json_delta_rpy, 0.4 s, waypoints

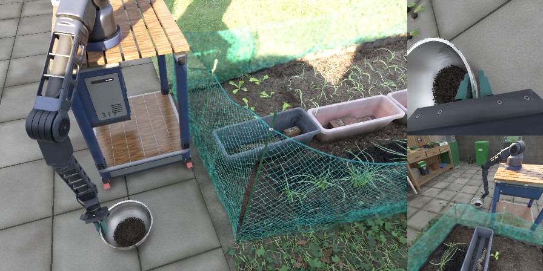R 632 -285 89, 61 10 -79, -16 -96 -24, 18. Camera 1396 -17 1478, -65 22 -73, 31 95 1

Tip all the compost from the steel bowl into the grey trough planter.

{"arm": {"position": {"x": -0.3, "y": 0.9, "z": 0.7}, "rotation": {"roll": 0.0, "pitch": 0.1, "yaw": 0.0}, "grip": 0.00}}
